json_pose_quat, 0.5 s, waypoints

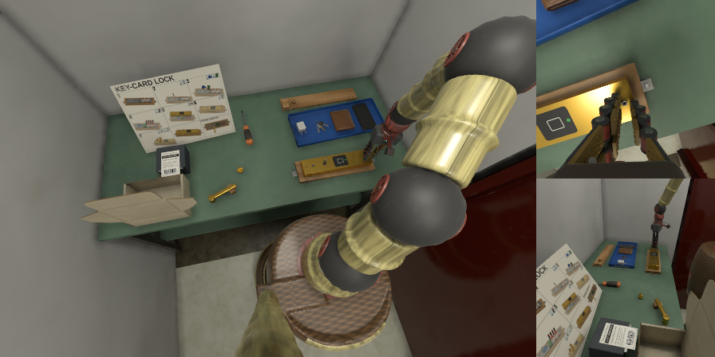R 425 -322 76, 0 0 -100, -26 -97 0, 13. Base. Camera 34 177 939, 38 -6 -92, -17 -99 0
{"arm": {"position": [0.425, -0.322, 0.076], "rotation": [0.002, -0.991, 0.131, 0.002], "gripper": 0.013}, "base": [0.000, 0.000, 0.000]}

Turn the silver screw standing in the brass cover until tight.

{"arm": {"position": [0.428, -0.326, 0.076], "rotation": [0.003, -0.928, -0.373, -0.001]}}
